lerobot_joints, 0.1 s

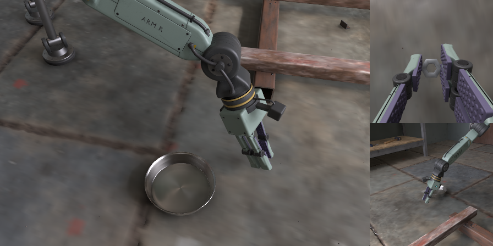R joints -136 -43 74 68 32 -37 -152, 777 98 64, 44 19 -88, 40 -92 0, 22. Torso joints 316. Camera 1040 -246 653, -56 33 -76, 53 85 -2
{"j1.pos": -136.4, "j2.pos": -42.7, "j3.pos": 74.2, "j4.pos": 68.0, "j5.pos": 32.4, "j6.pos": -37.2, "j7.pos": -151.9, "grip.pos": 18, "t1.pos": 315.7}

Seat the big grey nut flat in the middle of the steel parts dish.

{"j1.pos": -127.1, "j2.pos": -43.8, "j3.pos": 71.9, "j4.pos": 78.1, "j5.pos": 29.9, "j6.pos": -43.4, "j7.pos": -149.1, "grip.pos": 0, "t1.pos": 315.8}
